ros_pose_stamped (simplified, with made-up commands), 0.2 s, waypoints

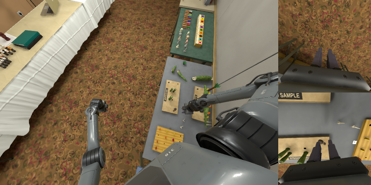R 103 -468 116, 1 -1 -100, -77 64 -1, 26. L 531 133 108, 1 -1 -100, 86 -50 1, 20. Base. Camera 206 -31 994, 30 -20 -93, -56 -83 0
right_pose: {position: {x: 0.1033, y: -0.4677, z: 0.1155}, orientation: {x: -0.426, y: 0.905, z: -0.004, w: 0.002}}
right_gripper: {position: 0.0257}
left_pose: {position: {x: 0.5310, y: 0.1332, z: 0.1085}, orientation: {x: 0.867, y: 0.499, z: 0.001, w: 0.004}}
left_gripper: {position: 0.0197}
base: {forward: 0.0000, left: 0.0000, turn_left: 0.000}

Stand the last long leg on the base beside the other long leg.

right_pose: {position: {x: 0.0577, y: -0.4442, z: 0.1165}, orientation: {x: -0.499, y: 0.866, z: 0.000, w: 0.000}}
left_pose: {position: {x: 0.5309, y: 0.1331, z: 0.1084}, orientation: {x: 0.867, y: 0.499, z: 0.001, w: 0.004}}
base: {forward: 0.0000, left: -0.0003, turn_left: 0.000}
